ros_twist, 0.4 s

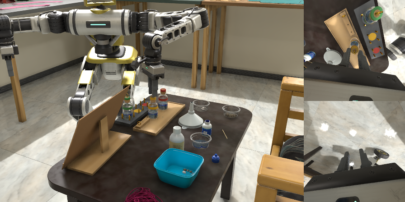R 361 -339 173, 1 -1 -100, -86 -51 0, 30. L 435 282 120, 0 1 -100, -88 -48 0, 23. Base. Camera 1608 360 586, -92 -7 -39, -7 100 -1

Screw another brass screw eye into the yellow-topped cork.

right_twist: {linear: {x: 0.000, y: 0.000, z: 0.000}, angular: {x: 0.00, y: 0.00, z: 0.00}}
right_gripper: {position: 0.030}
left_twist: {linear: {x: 0.000, y: -0.001, z: 0.000}, angular: {x: 0.00, y: 0.00, z: 0.12}}
left_gripper: {position: 0.000}
cmd_vel: {linear: {x: 0.000, y: 0.000}, angular: {z: 0.000}}
